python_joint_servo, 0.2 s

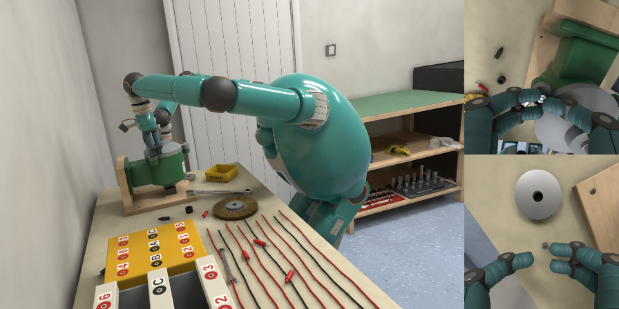R joints 128 61 -105 102 105 -68 -5, 516 -153 828, -1 0 -100, 39 92 -1, 18, tips 0 -18 130, 12 17 130, -12 17 130. L joints 129 50 -80 74 -68 93 -23, 570 76 985, -6 -11 -99, 23 -97 9, 0, tips 0 10 130, 12 -9 131, -12 -5 130. Torso joints 377. Base. Camera 577 1176 1282, -23 -93 -29, -96 27 -12
right.servo_j([2.230, 1.065, -1.839, 1.773, 1.824, -1.188, -0.095])
right.gripper.move(0.018)
right.move_thumb(0.000, -0.018, 0.130)
right.move_index(0.012, 0.017, 0.130)
right.move_middle(-0.012, 0.017, 0.130)
left.servo_j([2.245, 0.868, -1.404, 1.296, -1.186, 1.629, -0.399])
left.gripper.move(0.000)
left.move_thumb(0.000, 0.010, 0.130)
left.move_index(0.012, -0.009, 0.131)
left.move_middle(-0.012, -0.005, 0.130)
torso.move(0.377)
base.move(0.000, 0.000, 0.000)

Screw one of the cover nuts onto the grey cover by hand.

left.servo_j([2.213, 0.867, -1.346, 1.299, -1.227, 1.662, -0.864])
left.move_thumb(0.000, 0.007, 0.127)
left.move_index(0.012, -0.006, 0.128)
left.move_middle(-0.012, -0.005, 0.129)
